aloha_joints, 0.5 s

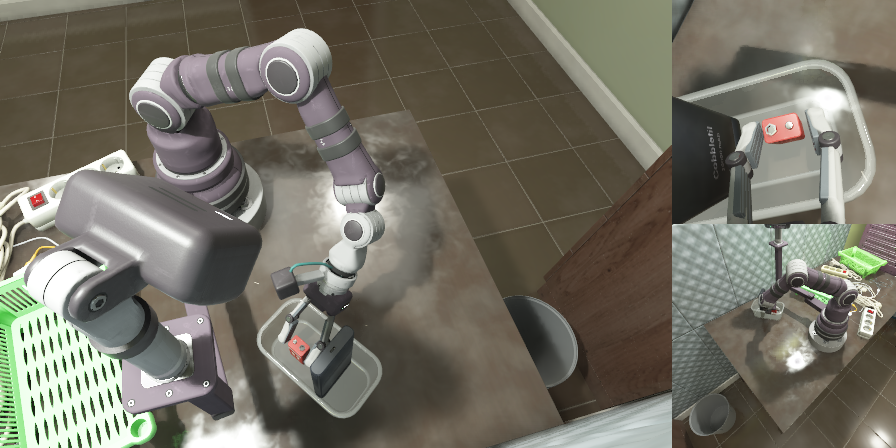R joints 30 58 -18 96 28 35 -90, 92 -273 796, -52 -36 -78, -57 82 0, 36. Camera 96 -446 1363, 13 51 -85, 97 -25 0
[0.515, 1.015, -0.308, 1.673, 0.489, 0.603, -1.571, 0.39]

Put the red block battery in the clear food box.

[0.340, 0.689, -0.383, 1.810, 0.606, 0.797, -1.693, 0.67]
